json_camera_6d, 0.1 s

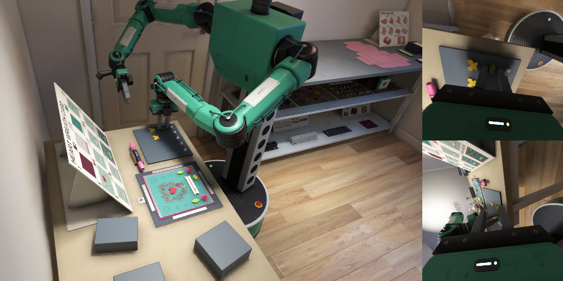R -366 -183 1318, 32 89 -33, -30 43 85, 31. L -207 -68 1307, -14 77 62, 89 -17 42, 24. Base. Camera 1666, 14 -78 -62
{"right": {"position": [-0.366, -0.183, 1.318], "rotation": [-0.896, 0.176, -0.407, -0.302, 0.430, 0.851], "gripper": 0.031}, "left": {"position": [-0.207, -0.068, 1.307], "rotation": [-0.430, -0.609, 0.666, 0.892, -0.172, 0.419], "gripper": 0.024}, "base": [0.000, 0.000, 0.000]}

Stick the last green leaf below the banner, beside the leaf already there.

{"right": {"position": [-0.366, -0.183, 1.318], "rotation": [-0.896, 0.174, -0.408, -0.303, 0.429, 0.851], "gripper": 0.031}, "left": {"position": [-0.208, -0.060, 1.313], "rotation": [-0.430, -0.610, 0.666, 0.892, -0.170, 0.419], "gripper": 0.024}, "base": [0.000, 0.000, 0.000]}
